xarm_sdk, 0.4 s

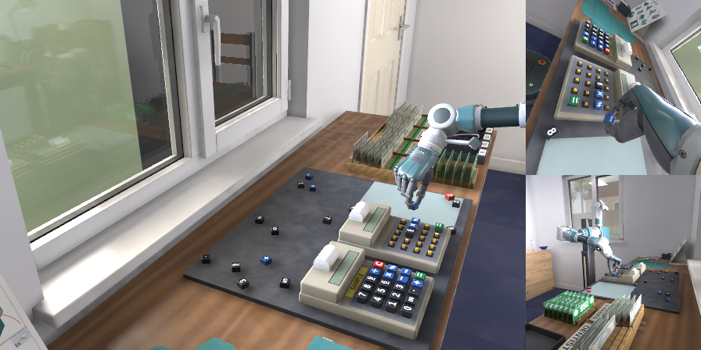R 397 -438 840, 1 0 -100, 42 91 1, 7, tips 15 31 124, 16 60 125, 7 45 63, -10 41 57, -22 41 51. Base. Camera 224 684 1413, 43 -80 -42, -88 -47 -1
arm.set_servo_cartesian([397.4, -438.5, 839.6, 179.6, 0.7, 155.3])
arm.set_gripper_position(61)
arm.move_thumb(15.2, 30.7, 123.6)
arm.move_index(15.6, 60.5, 124.8)
arm.move_middle(6.9, 44.6, 63.2)
arm.move_ring(-9.7, 41.5, 56.5)
arm.move_little(-21.9, 41.3, 50.8)
base.move(0.0, 0.0, 0.0)

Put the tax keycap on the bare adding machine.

arm.set_servo_cartesian([355.9, -405.2, 838.2, 179.4, 0.0, 177.7])
arm.set_gripper_position(0)
arm.move_thumb(15.8, 43.5, 120.0)
arm.move_index(17.6, 48.3, 120.7)
arm.move_middle(6.9, 44.9, 63.0)
arm.move_ring(-10.7, 43.5, 55.5)
arm.move_little(-21.6, 41.5, 50.5)
